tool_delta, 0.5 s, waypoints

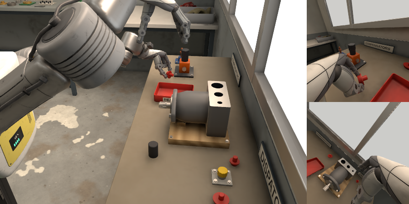R 20 241 726, 0 100 0, 100 0 4, 104, tips 9 -10 133, 25 112 135, 7 113 135, -11 113 131. L 59 540 1115, 44 87 -22, -53 6 -84, 12, tips 15 -31 134, 17 -71 135, 7 -48 70, -11 -46 63. Base. Camera 595, -1 53 85, 100 1 0

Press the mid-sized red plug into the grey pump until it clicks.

R500500500 L503492503505522487488t500493498i501506499m500500500r500501501 B500500500
